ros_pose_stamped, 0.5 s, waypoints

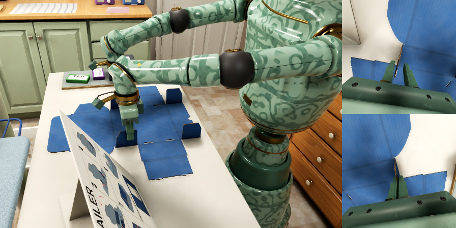R 614 -111 53, -7 0 -100, 0 -100 0, 2. L 614 108 54, -3 1 -100, 0 -100 -1, 24. Base. Camera 691 795 606, -24 -79 -57, -97 25 6
right_pose: {position: {x: 0.6143, y: -0.1112, z: 0.0525}, orientation: {x: 0.999, y: -0.002, z: -0.037, w: 0.000}}
right_gripper: {position: 0.0021}
left_pose: {position: {x: 0.6142, y: 0.1075, z: 0.0535}, orientation: {x: -1.000, y: 0.000, z: 0.017, w: 0.003}}
left_gripper: {position: 0.0242}
base: {forward: 0.0000, left: 0.0000, turn_left: 0.000}

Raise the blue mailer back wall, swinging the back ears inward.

right_pose: {position: {x: 0.6033, y: -0.1086, z: 0.0559}, orientation: {x: 0.997, y: -0.008, z: 0.072, w: 0.033}}
right_gripper: {position: 0.0000}
left_pose: {position: {x: 0.6038, y: 0.1074, z: 0.0554}, orientation: {x: -0.999, y: 0.000, z: 0.053, w: 0.003}}
